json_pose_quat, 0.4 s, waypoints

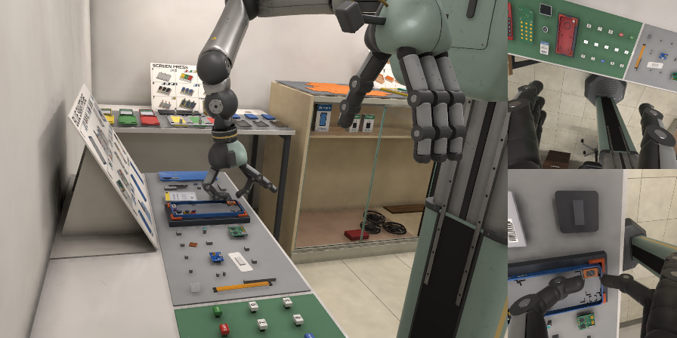R 357 -316 896, -16 6 -98, -97 15 17, 20, tips 0 -19 129, 23 99 133, 0 18 131, -23 103 129. L 408 197 1191, 0 0 -100, 0 -100 0, 126, tips 0 76 145, 23 -74 147, 0 -74 147, -23 -74 147. Base. Camera 769 556 1282, -45 -84 -30, -89 44 9
{"right": {"position": [0.357, -0.316, 0.896], "rotation": [0.042, 0.647, -0.757, -0.078], "gripper": 0.020, "thumb": [0.000, -0.019, 0.129], "index": [0.023, 0.099, 0.133], "middle": [0.000, 0.018, 0.131], "ring": [-0.023, 0.103, 0.129]}, "left": {"position": [0.408, 0.197, 1.191], "rotation": [0.001, -1.000, 0.000, 0.001], "gripper": 0.126, "thumb": [0.000, 0.076, 0.145], "index": [0.023, -0.074, 0.147], "middle": [0.000, -0.074, 0.147], "ring": [-0.023, -0.074, 0.147]}, "base": [0.000, 0.000, 0.000]}

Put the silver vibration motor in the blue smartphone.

{"right": {"position": [0.388, -0.287, 0.908], "rotation": [0.030, 0.642, -0.764, -0.056], "gripper": 0.015, "thumb": [0.000, -0.018, 0.129], "index": [0.023, 0.102, 0.129], "middle": [0.000, 0.015, 0.130], "ring": [-0.023, 0.102, 0.129]}}
